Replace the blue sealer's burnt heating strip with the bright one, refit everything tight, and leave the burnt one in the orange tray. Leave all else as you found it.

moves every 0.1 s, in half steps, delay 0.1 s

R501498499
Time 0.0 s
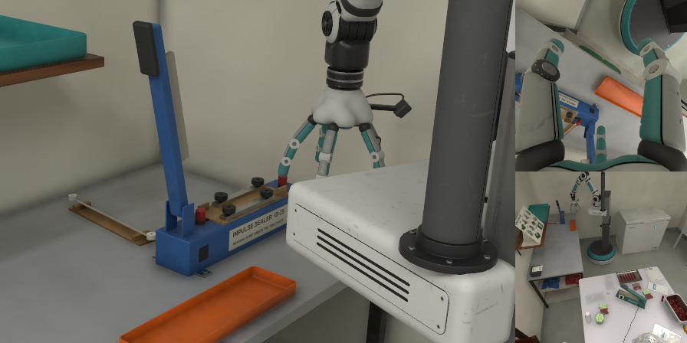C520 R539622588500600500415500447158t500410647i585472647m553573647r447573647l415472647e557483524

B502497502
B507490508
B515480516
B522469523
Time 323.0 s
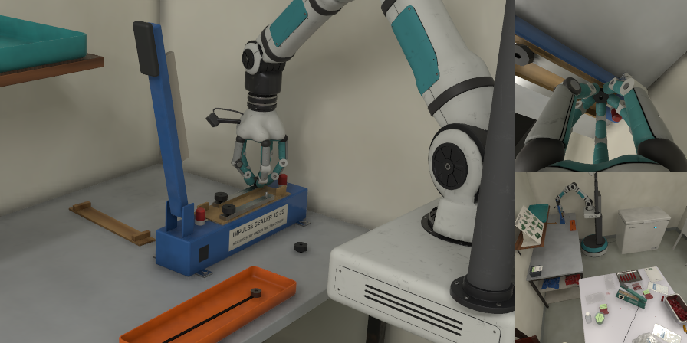C520 R507653664500600500590500543019t500482646i518494646m510514646r489514646l483495646e552534592

R500496497501604501500t500509495l515500492
R499496499501604501500t500507496i489503494m493491494r506492495l512500494
R499496499500606500500t500503499i496501498m497496498r502497498l505500498
R499496499500606500500t500499500i500499500m500501500r499500500l499500500
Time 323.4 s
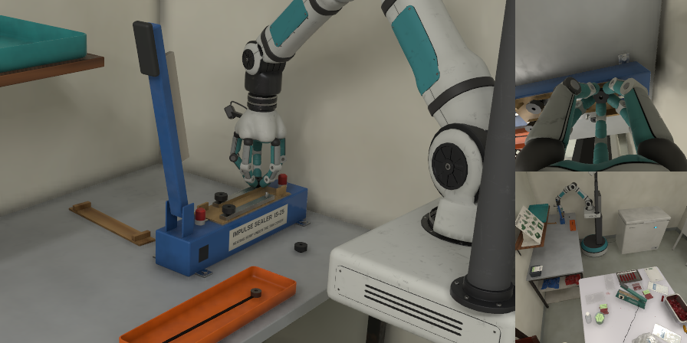C520 R507653663500600500595500468019t500482646i518494646m511514646r490514646l483495646e552533592

R499496499500578500500r499500500
R500498500500536500500t500499500i500500499m500500499r499500500l499499500
R501498499t500499500i500500499m500500499r499501500l499499500
R501498499t500497500i502500500m500502500r498502500l498499500
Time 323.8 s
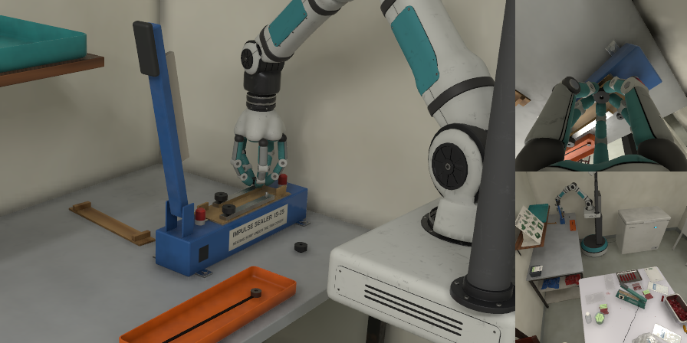C520 R507653664501600500571500429023t500481646i519493646m513515647r488515646l481495646e552534592

R501498499501500501500t500495500i506499500m503506500r497505500l495498500
R501498499501484501500t500495500m503507499r497505500
R501498499500444500500i503499500m502505499
R501498499500410500500m501502500
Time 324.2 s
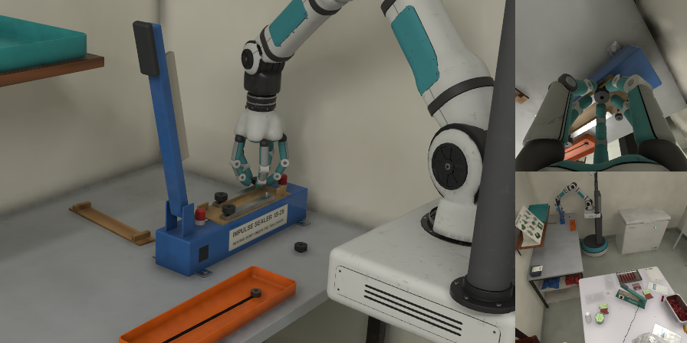C520 R507653663500600501577500437033t500475646i524493646m515520646r486520646l477493646e552533592

R503498500500396500500l499499500
R503498500500394500500
R503498500500394500500
R501498499500396500500
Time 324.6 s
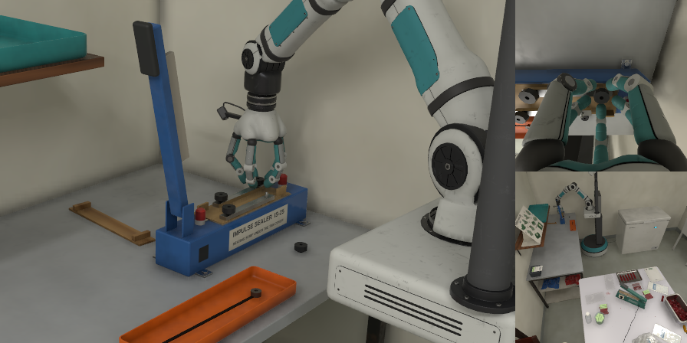C520 R507653663500600500600500507036t500475646i524492646m516522646r485521646l476492646e552533592

R501498499500396500500
R501498499500394500500
R501498499500394500500
R503498500500394500500
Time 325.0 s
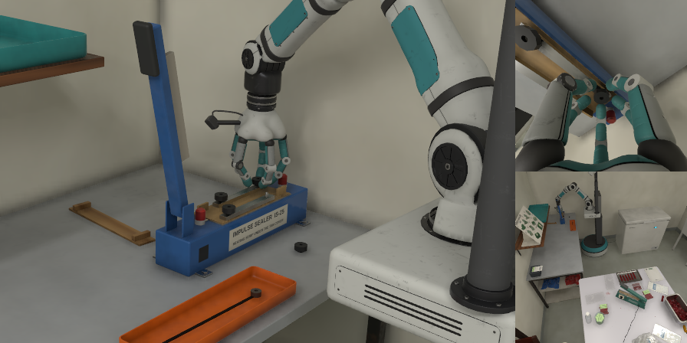C520 R507653663500600500566500575036t500475646i524492646m516522646r485521646l476492646e552533592

R503498500500394500500
R501498499500394500500
R501498499500396500500
R501498499500396500500
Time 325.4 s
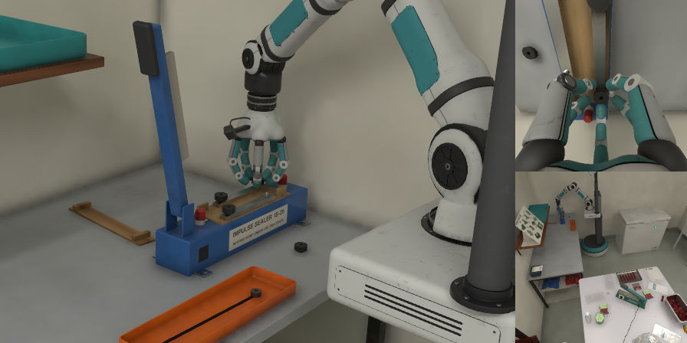C520 R507653663500600500494500600036t500475646i524492646m516522646r485521646l476492646e552533592

R501498501500394500500
R501498501500394500500
R501500499500394500500
R501500499500394500500
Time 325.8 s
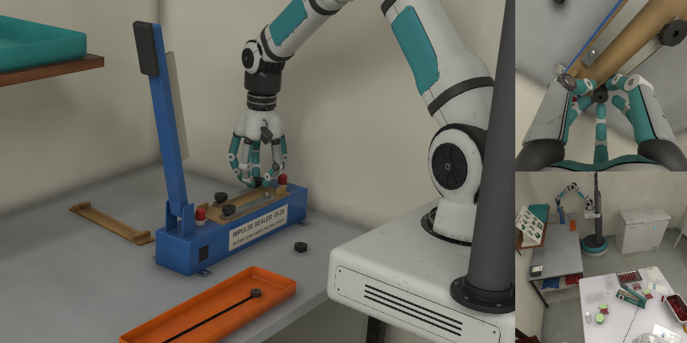C520 R507653664500600500425500567036t500475646i524492646m516522646r485521646l476492646e552534592

R501498499500394500500
R501498499500396500500
R501498499501396501500
R501498499501394501500
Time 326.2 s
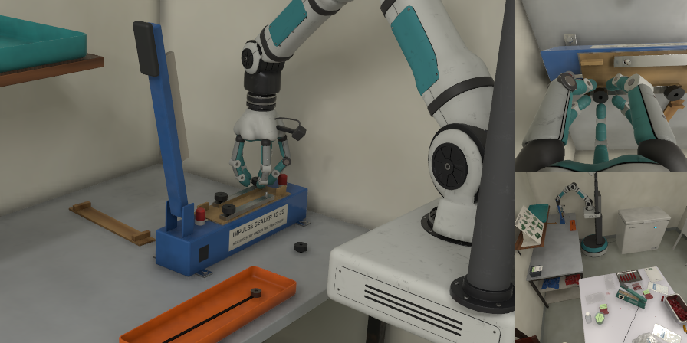C520 R507653663500600499400500495036t500475646i524492646m516522646r485521646l476492646e552534592

R503498500501394499500t500502500i498500500m499498500r501498500l502501500
R503498500501394499500t500505500i495501500m497495500r503495500l505502500
R501498499500394500500t500508500i492503500m495493500r505493500l508503500
R501498499500394500500t500504500i496501500r503496500l504501500
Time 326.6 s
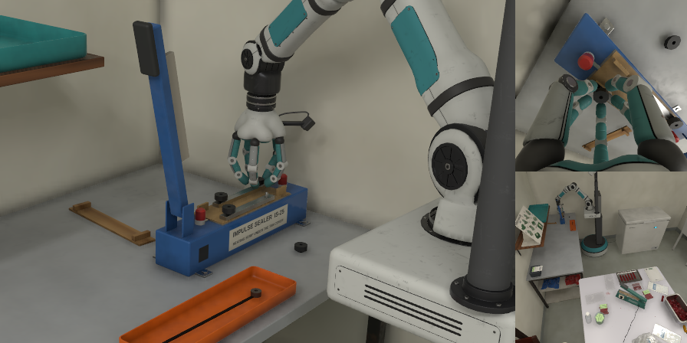C520 R507653663500600500433500426030t500478646i522493646m514519647r486518647l478493646e552534592

R501498499500398500500t500504500i496502500m497496500r503496500l505501500
R501498499500458500500t500501499i499500499m499499499r501499499l501500499
R501498499500540500500t500505497i493502496m497494496r505494496l507502496
R501498499500590500500t500509495i488504493m494489493r508490493l512504493
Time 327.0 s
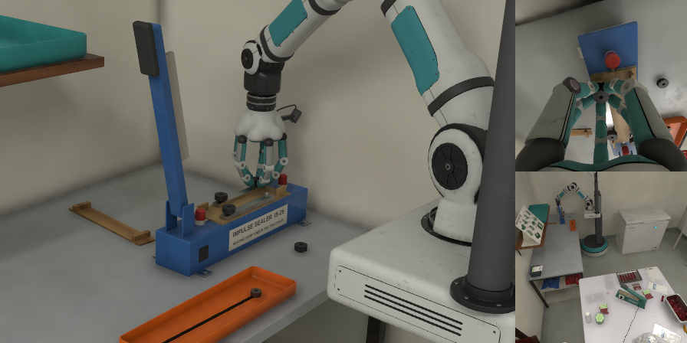C520 R507653663500600500472500404022t500480647i519494646m511516647r489515647l482494646e552534592

R501498499500604500500t500511494i486505492m492488492r508488492l514505492
R501496499500606500500i487505493l513504493
R501496499501606501500m493490493
R501496499501606501500r506488493
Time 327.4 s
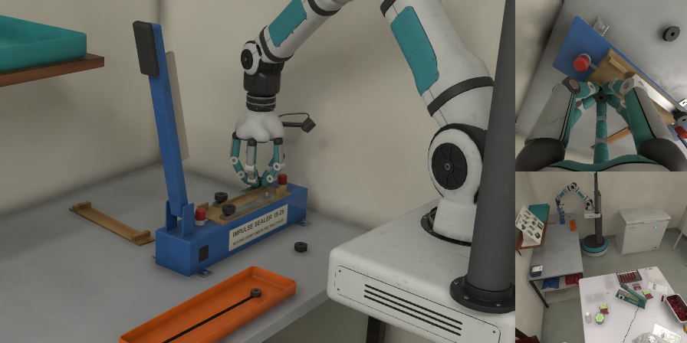C520 R507653664501600500414500449020t500481646i517494645m510514645r490514646l483495645e552534592

R501496499500606500500
R501496499499606501500
R501496499499606501500
R501496499500606500500
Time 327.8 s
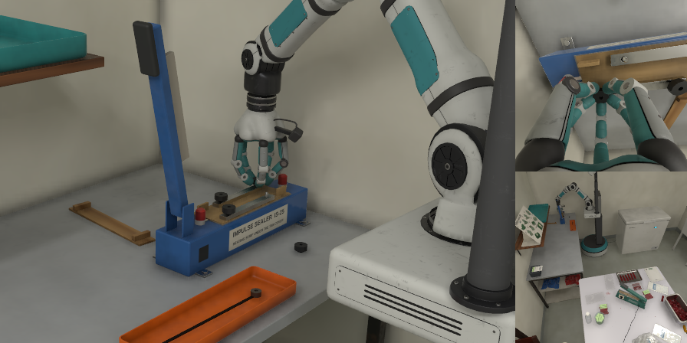C520 R507653664500600500403500525020t500481646i517494645m510514645r490514646l483495645e552534592

R501496499500606500500
R500496497500606500500
R500496497500606500500
R500496497500604500500
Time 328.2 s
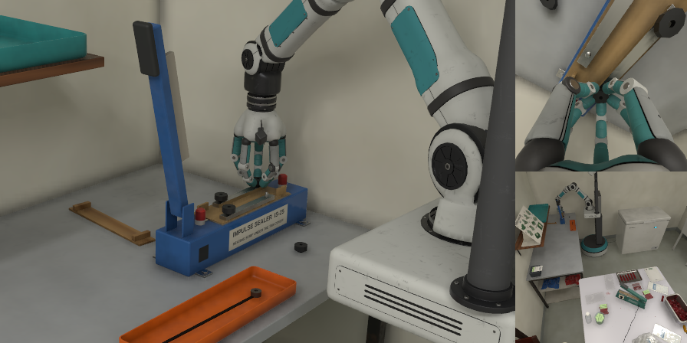C520 R507653664500600500449500586020t500481646i517494645m510514645r490514646l483495646e552534592

R500496497501604501500t500511495i488506494m495489494r506487493l513503493
R500496497501606501500
R500496497499606501500
R500496497499606501500
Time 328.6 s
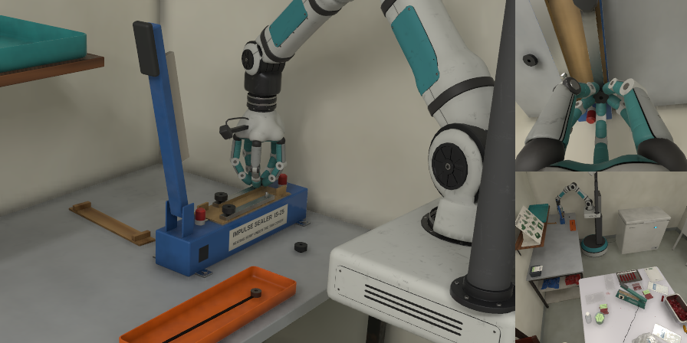C520 R507653664500600500524500597020t500482646i517495646m510515646r489514646l483495646e552534592

R500496497500606500500
R500496497500606500500
R500496497501606501500
R501496499501606501500
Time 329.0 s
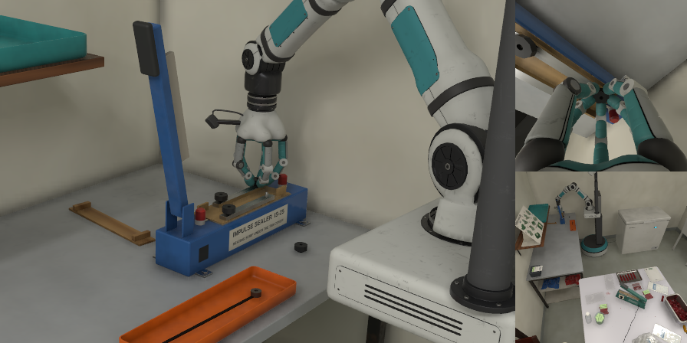C520 R507653663500600500585500552020t500482646i517495646m510515646r490514646l483495645e552534592

R499496499500606500500
R499496499500606500500i487504493m495487493r506486492
R500496500500606500500t500506497i493502496m497493496r503492496l507502497
R501496499500606500500t500501500i499500500m500499500r500499500l501500500
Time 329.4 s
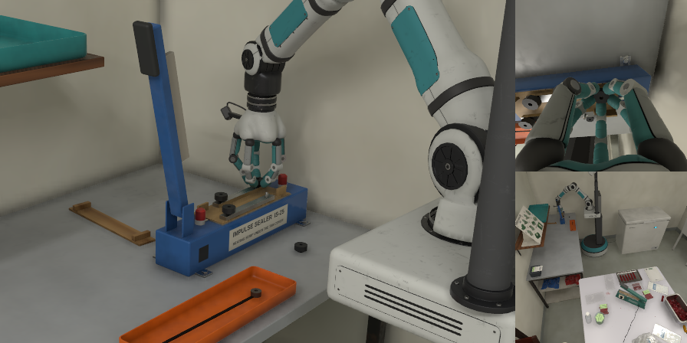C520 R507653663500600500597500477020t500482646i517495646m510515646r490514646l484495645e552534592

R501496499500596500500t500499500i501500500m500501500r500501500l499500500
R501498499501558501500m500501500r499500500
R501498499t500499499i501500499m500501499r499500499l499499499
R501498499500502500500m500501499r499500499
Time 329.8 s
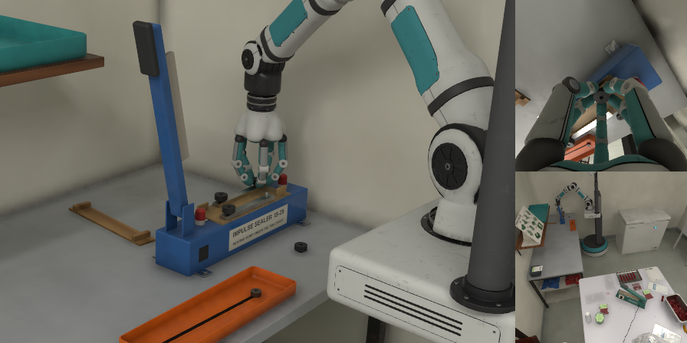C520 R507653663500600501571500429024t500480647i519494647m511517646r489516647l482494646e552533592

Rt500495500i504499500m503503500r497503500l496498500
Rt500495500i506498500m504504500r495506500l495498501
R501498499500496500500i505498500m503503501r496504500l495499501
R501498499500464500500
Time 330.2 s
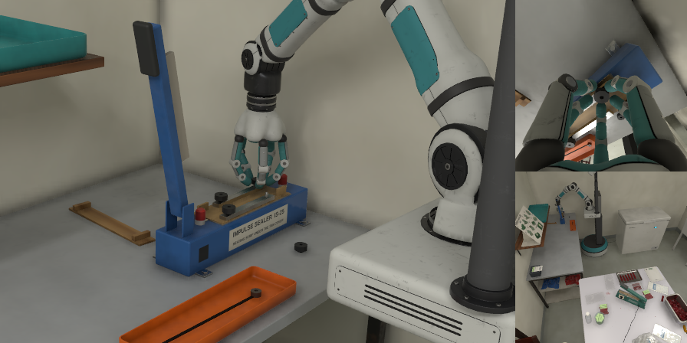C520 R507653663500600500571500429032t500475646i523493646m514519646r486520646l478493646e552534592

R501498499500424500500r500501500l498500500
R501498499500402500500m501501500
R503498500500396500500
R503498500500394500500
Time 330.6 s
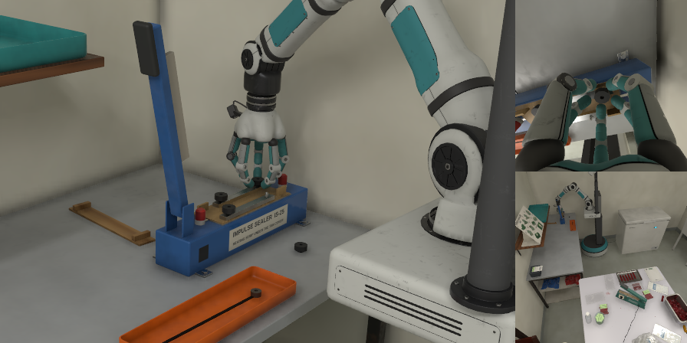C520 R507653663500600500597500478035t500474646i525492646m515521647r485521646l476492646e552534592

R503498500500394500500
R501498499500394500500
R501498499500394500500
R501498499500394500500
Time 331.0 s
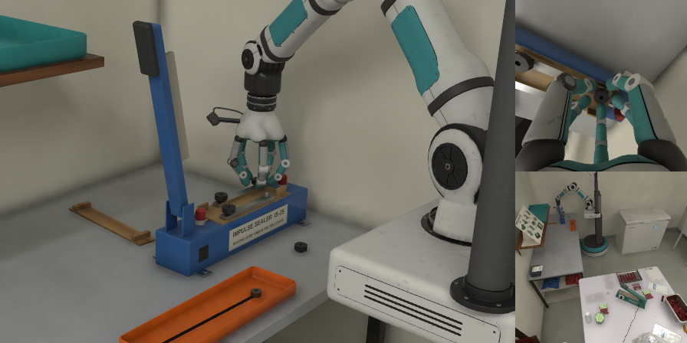C520 R507653663500600500585500553036t500474646i525492646m515521646r485521646l476492646e552533592

R500498500500396500500
R500498500500396500500
R503498500500394500500
R503498500500394500500
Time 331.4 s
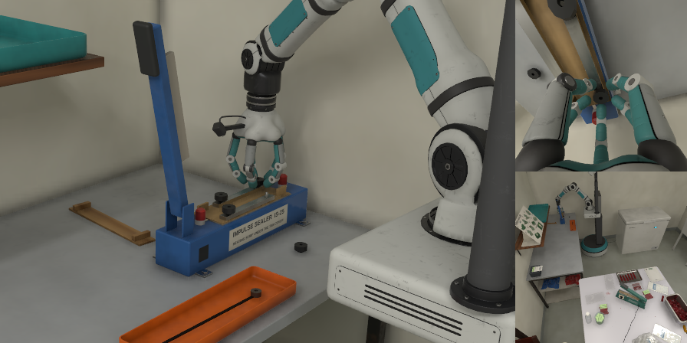C520 R507653663500600500523500597036t500474646i525492646m515521646r485521646l476492646e552534592

R501498499500394500500
R501498499500394500500
R501498499500394500500
R503498500500396500500
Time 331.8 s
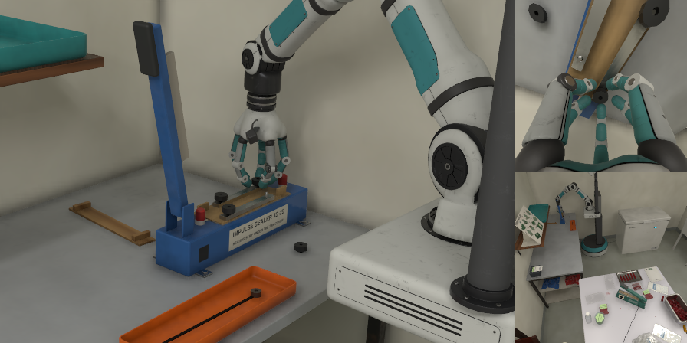C520 R507653663500600500448500585036t500474646i525492646m515521646r485521646l476492646e552534592

R503498500500396500500
R501498499500394500500
R501498499500394500500
R501500499501394499500
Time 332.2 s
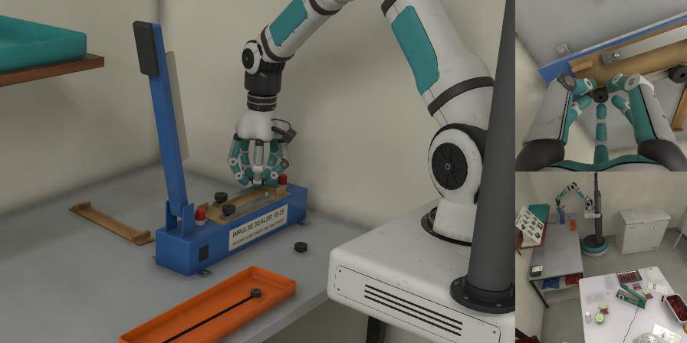C520 R507653663500600500403500524036t500474646i525492646m515521646r485521646l476492646e552534592

R501500499501394499500
R501498499500394500500m500499500
R503498500500396500500t500503500i497501500m498497500r502497500l503501500
R503498500500396500500t500507500i494502500m496494500r504494500l507502500
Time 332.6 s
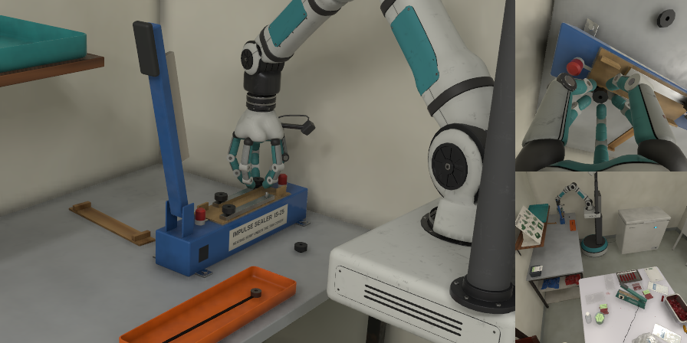C520 R507653663500600500414500448035t500474646i525492646m515521646r485521646l476492646e552534592

R501498499500394500500t500510500i491503500m494492500r506492500l509503500
R500498500500394500500t500502500i497501499m497497499r502497499l503501499
R501498499500420500500t500504497i493502496m495494496r504494496l507502496
R501498499500498500500t500507495i489503493m493489492r506491493l512505492
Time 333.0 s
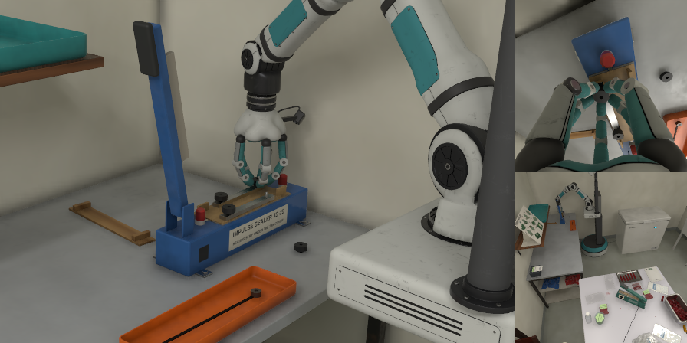C520 R507653664501600500473500404023t500480647i519494646m511516647r489515646l482494646e552534592

R501498499501570501500t500509495i488503494r507491494
R501496499501602501500t500508496
R501496499500606500500r505492495
R501496499499606501500l512503494
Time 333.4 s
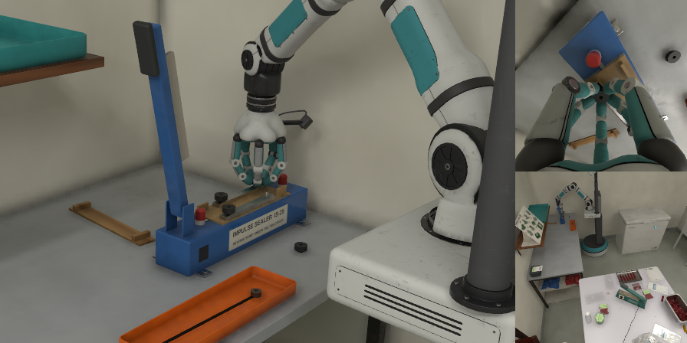C520 R507654663500600500432501427019t500482645i518494645m511514645r490514645l482495645e552534592

R501496499500606500500
R501496499500606500500m493491494
R501496499500606500500
R501496499499606501500
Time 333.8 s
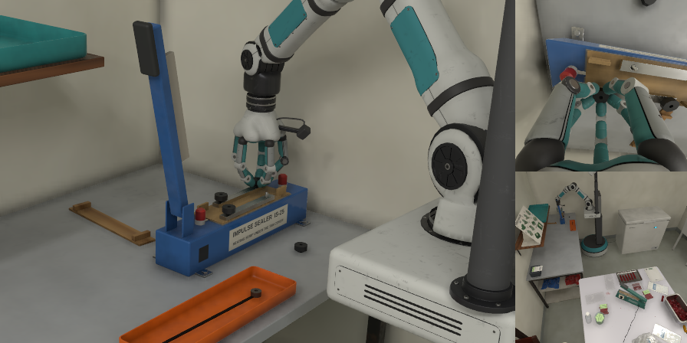C520 R507654664500600500400500496019t500482645i518494645m511514645r490514645l482494645e552534592

R501496499500606500500
R503496497500606500500
R501496496500604500500
R500496497500604500500
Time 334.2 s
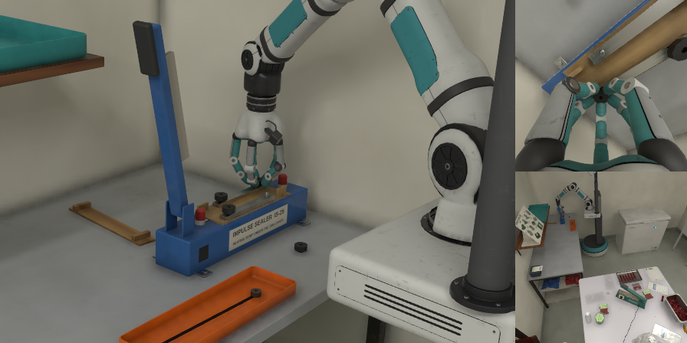C520 R507654664500600500426500568019t500482645i518495645m511514645r490514645l482494645e552534592

R500496497500606500500i489501494
R500496497501606501500
R500496497501606501500
R500496497501606501500
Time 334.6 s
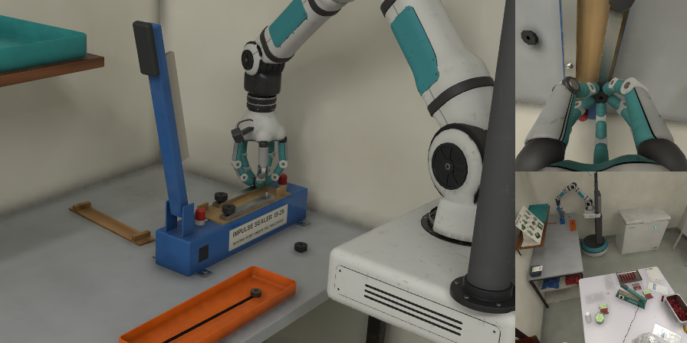C520 R507654664500600500495500600019t500482645i517494645m511514645r490514645l482495645e552534592

R500496497499606501500
R500494497499606501500
R500496497500606500500
R500496497501606501500l513502493
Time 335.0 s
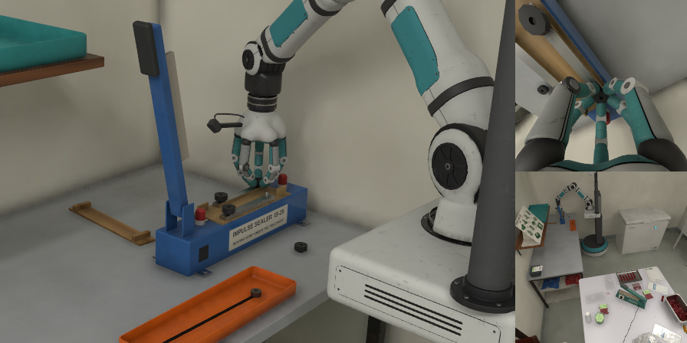C520 R507654664500600500567500574019t500482645i517494645m511514645r490514645l482495645e552534592

R500494497501606501500
R499494499500606500500
R499496499500604500500
R499494499501606501500
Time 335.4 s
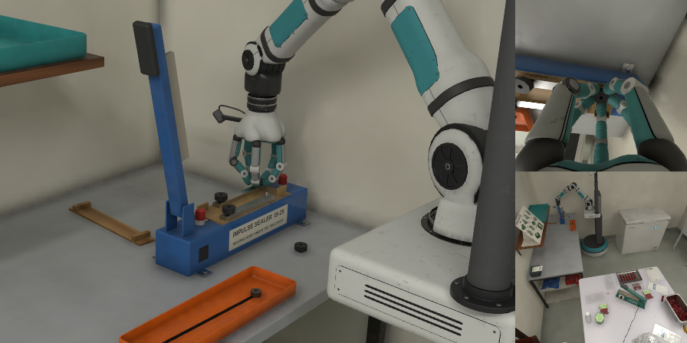C520 R507654663500600500600500506020t500482645i517494645m511514645r490514645l483494645e552534592

R499494499501606501500
R500496500500606500500m491491494r503492496
R500496500500578500500
R500494500500538500500i490505494m489492493r501491496l512501493
